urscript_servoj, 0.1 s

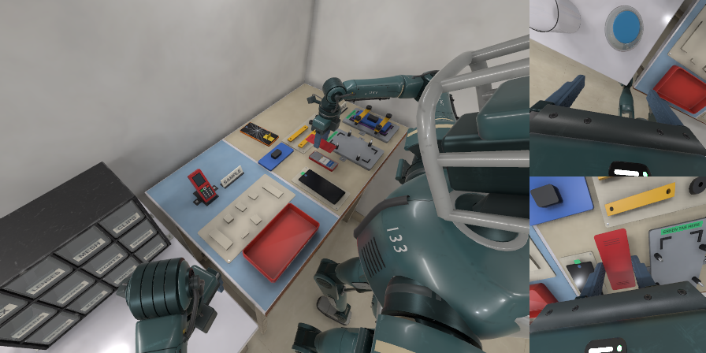R joints 78 88 -80 119 -91 88 -135, 349 -399 96, 1 1 -100, -25 -97 -1, 47. L joints 86 65 -67 119 -81 109 -125, 377 283 199, -1 1 -100, 1 -100 -1, 110. Torso joints 418. Base. Camera 233 295 715, 29 -56 -78, -89 -45 0
servoj([1.3690, 1.5406, -1.3966, 2.0833, -1.5882, 1.5354, -2.3510]) # right
rq_move(145) # right
servoj([1.5065, 1.1341, -1.1673, 2.0688, -1.4220, 1.8947, -2.1810]) # left
rq_move(0) # left
set_torso([0.418])
set_base([0.000, 0.000, 0.0000])

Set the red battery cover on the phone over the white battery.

servoj([1.3026, 1.5755, -1.4413, 2.0558, -1.6355, 1.4374, -2.4093]) # right
rq_move(151) # right
set_base([0.000, 0.000, 0.0004])
